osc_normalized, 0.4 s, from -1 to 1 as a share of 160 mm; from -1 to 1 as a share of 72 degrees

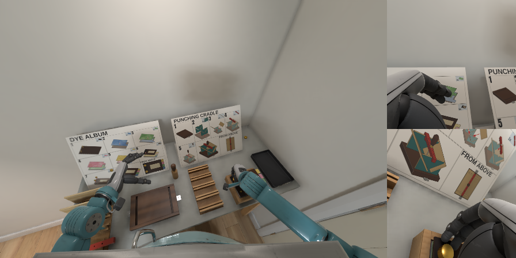R 369 -220 73, 0 -1 -100, 98 -21 0, 24, tips 14 28 124, 25 67 125, 6 67 125. L 360 191 230, 49 -60 -63, -87 -39 -31, 96, tips 15 12 123, 21 -106 124, 4 -106 125. Base. Camera 101 -2 716, 70 -2 -72, -3 -100 0

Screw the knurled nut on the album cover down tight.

[-0.008, 0.004, 0.000, 0.000, 0.003, 0.634, 0.44, -0.001, -0.014, 0.000, -0.006, -0.002, 0.003, 0.000, 0.006, 0.006, 0.000, 0.000, 0.000, 0.000, 0.000, 0.000, -1.00, 0.000, 0.000, 0.000, 0.000, 0.000, 0.000, 0.000, 0.000, 0.000, 0.000, 0.000, 0.000]
